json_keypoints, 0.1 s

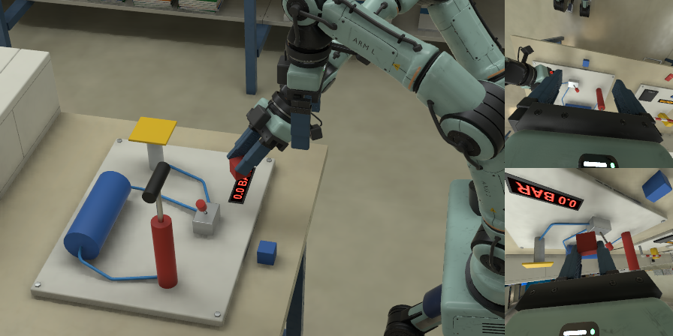R 439 47 126, 56 41 -72, -59 81 0, 31. L 293 174 333, 0 0 -100, 0 100 0, 94. Camera 123 1263 1144, 18 -75 -64, -98 -22 -1
{"right": {"points": [371.4, -1.4, 212.2, 454.2, 26.6, 126.1, 424.2, 67.9, 125.8]}, "left": {"points": [293.0, 173.5, 452.8, 293.1, 230.5, 332.8, 293.1, 116.5, 332.8]}}

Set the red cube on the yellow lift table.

{"right": {"points": [429.3, -21.4, 238.2, 504.9, 15.3, 152.0, 494.1, 32.1, 151.9]}, "left": {"points": [293.2, 173.5, 452.7, 293.2, 230.5, 332.8, 293.2, 116.5, 332.7]}}
